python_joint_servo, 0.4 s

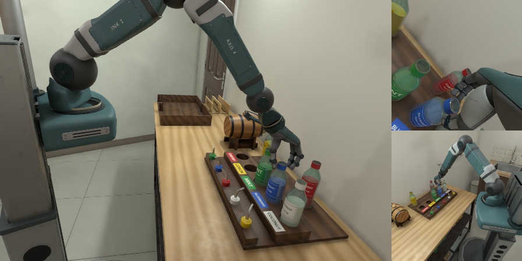R joints 34 44 98 0 -16, 581 -351 178, -6 -16 -99, 93 -37 0, 41, tips 15 19 124, 24 74 125, 6 74 125. Torso joints 781. Base. Camera -22 -701 540, 53 75 -39, 83 -55 8
arm.servo_j([0.601, 0.774, 1.702, -0.003, -0.278])
arm.gripper.move(0.041)
arm.move_thumb(0.015, 0.019, 0.124)
arm.move_index(0.024, 0.074, 0.125)
arm.move_middle(0.006, 0.074, 0.125)
torso.move(0.781)
base.move(0.000, 0.000, 0.000)

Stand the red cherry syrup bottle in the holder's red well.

arm.servo_j([0.574, 0.738, 1.639, 0.077, -0.397])
arm.gripper.move(0.040)
arm.move_index(0.024, 0.075, 0.125)
